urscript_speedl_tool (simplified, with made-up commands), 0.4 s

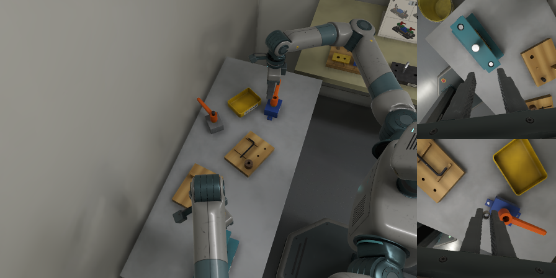R 173 1200 923, -4 100 -8, 11 9 99, 14. L -52 1049 337, 0 100 0, -62 0 79, 40. Camera 1370, -5 86 51, 100 6 0

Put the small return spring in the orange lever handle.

right: speedl(in_tool([-0.037, 0.074, 0.100, 0.02, 0.01, 0.00]), a=5)
right: rq_move(231)
left: speedl(in_tool([-0.001, 0.000, 0.000, 0.00, 0.00, 0.00]), a=5)
left: rq_move(176)
